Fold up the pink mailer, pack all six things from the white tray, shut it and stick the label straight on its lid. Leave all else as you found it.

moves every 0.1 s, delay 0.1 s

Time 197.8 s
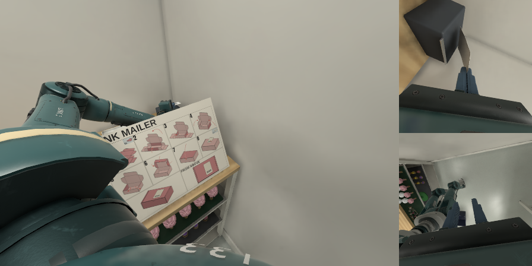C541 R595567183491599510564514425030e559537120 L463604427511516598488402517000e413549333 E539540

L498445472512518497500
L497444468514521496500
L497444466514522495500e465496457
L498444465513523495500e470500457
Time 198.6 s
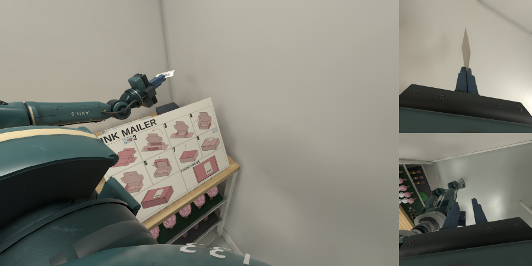C541 R595567183491599511564514425030e559537120 L461561404557483580480402493000e386544304 E539540

hold
hold
B498501505
B496502515
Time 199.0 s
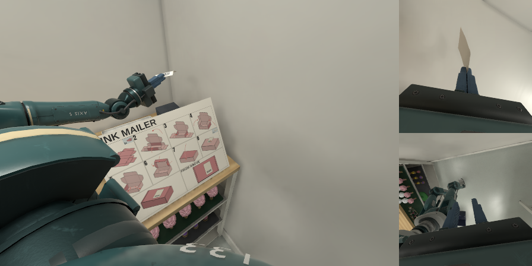C541 R595567183491599510564514425030e559537120 L461561404558482580480402493000e386544304 E539540

B493503528
B489504540
B486505550
B483506559
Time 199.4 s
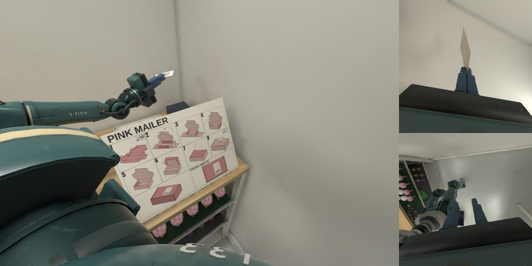C541 R595567183491599510564514425030e558537120 L461561404558482580480402493000e386544304 E539540

B481506566
B480507573
B479507578
B478508581
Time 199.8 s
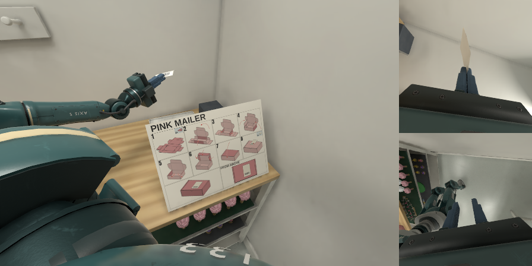C541 R595567183491599510564514425030e559537120 L461561404558482580480402493000e386544304 E539540

B477508581
B477507579
B478507576
B480507572
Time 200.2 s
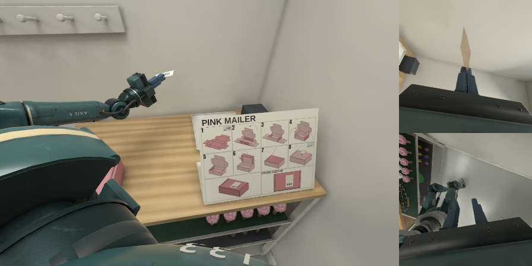C541 R595567183491599510564514425030e559537120 L461561404558482580480402493000e386544304 E539540

L501500500 B482506565
B484505557
B487505547
B490504537
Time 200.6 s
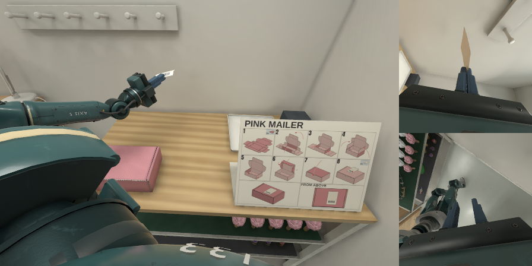C541 R595567183491599510564514425030e559537120 L461561404558482579480402493000e387544304 E539540

B494503525
B497501513
B499501507
B498503512
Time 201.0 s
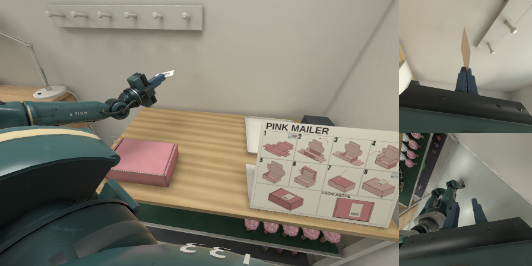C541 R595567183491599510564514425030e559537120 L461561404558482579480402493000e387544304 E539540

B496507523
B494511536
B492514547
B490516557
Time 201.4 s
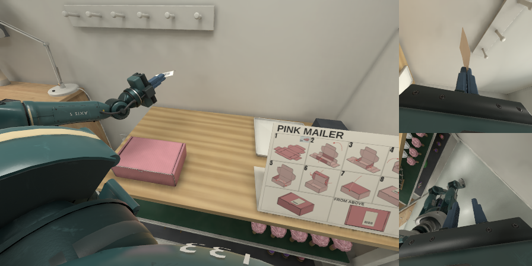C541 R595567183491599511564514425030e559537120 L461561404558482580480402493000e386544304 E539540

B489518565
B488520572
B487521576
B486521579
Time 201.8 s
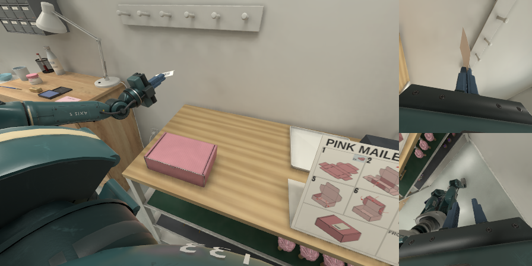C541 R595567183491599510564514425030e559537120 L461561404558482580480402493000e386544304 E539540

B486522581
B486522580
B487521577
B487520572
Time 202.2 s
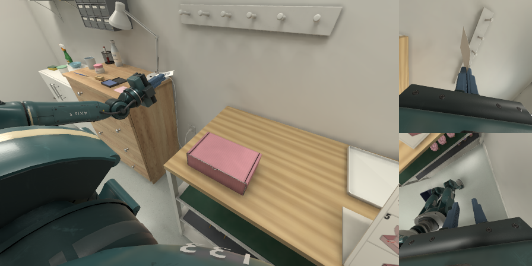C541 R595567183491599510564514425030e559537120 L461561404558482580480402493000e386544304 E539540

B489518566
B490516558
B492513549
B494511538
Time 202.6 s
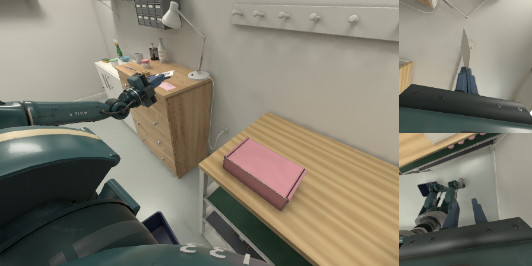C541 R595567183491599510564514425030e559537120 L461561404558482579480402493000e387544304 E539540

B496508527
B498504514
hold
hold
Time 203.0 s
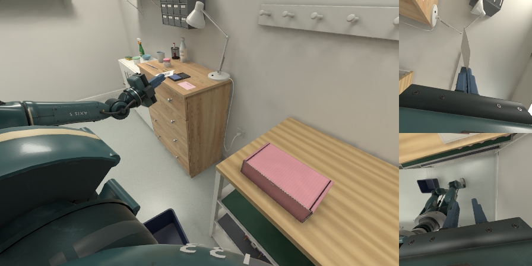C541 R595567183491599510564514425030e559537120 L461561404558482579480402493000e387544304 E539540

hold
hold
hold
E491501
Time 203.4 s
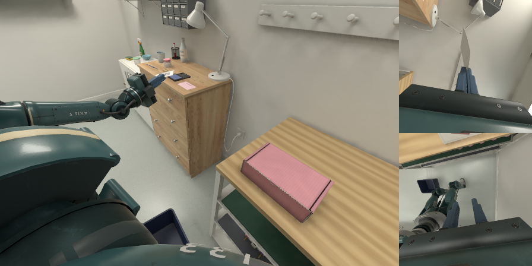C541 R595567183491599510564514425030e559537120 L461561404558482580480402493000e386544304 E539540

E468502
E436503
E411504
E405504
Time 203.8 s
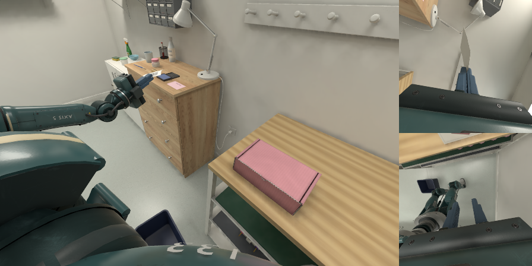C541 R599567194490599510572514432030e570537127 L443561399549482585481402491000e379544292 E533540

E421503
hold
hold
hold
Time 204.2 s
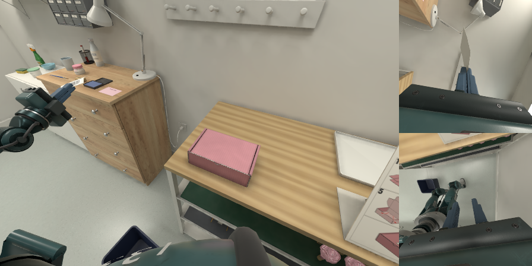C542 R605567231487599505591514460030e600537158 L388560371517482597485402485000e364543248 E513541

hold
hold
hold
hold
R498500528500499499470e520482519 L528510497499506501500
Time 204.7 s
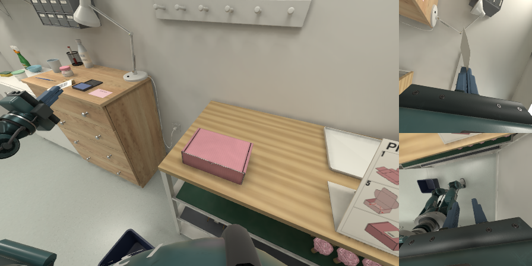C542 R605566234487599505592514463030e602537161 L384560368515482597485402484000e364543245 E512541

R495500556501498499500e542476544 L557520494497512503500
R490503569501497499500e553489563 L571525494496514503500
R486505569501497499500 L571525493496514503500
R480508566502497499500 L570524491497514503500
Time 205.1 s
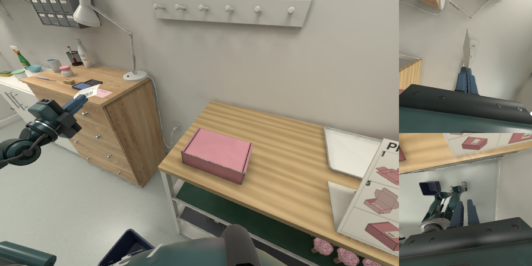C542 R602567255488599505593513466006e615531176 L406568365530487594486401490000e364543249 E512541

R475510564 L570525492497515503500
R471512562502499499500 L570524492497515503500
R467514561e512532587 L570524492496515504500
R464515558502500499500 L570524491496514504500
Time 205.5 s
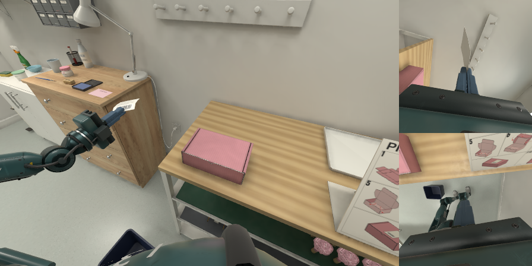C542 R593570279489599506594513468000e630540211 L432577362547491588489401496000e366545262 E512541

R462516556 L569524491496514503500
R461517554502501499500 L568525490496514503500e521510545
R460517554 L569524490496515503500e526511546
R460517553502502500500e474510558 L569523491497515503500e530511546
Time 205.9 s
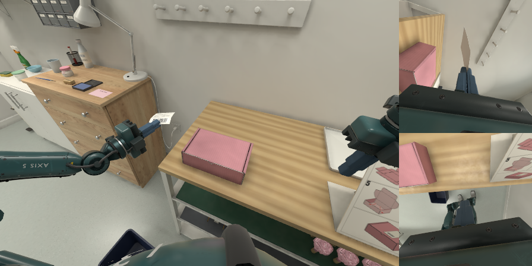C542 R575578305490599508594512468000e627552244 L465588358566499575494400504000e373549280 E512541

R459516553502502500500e471504553 L568524490497514503500e534512544
R459516553503502499500 L569524489496514504500e540514542
R460517553503502499500 L568525490496514504500e542514538
R460517552502502500500 L567524490496514503500e546514535
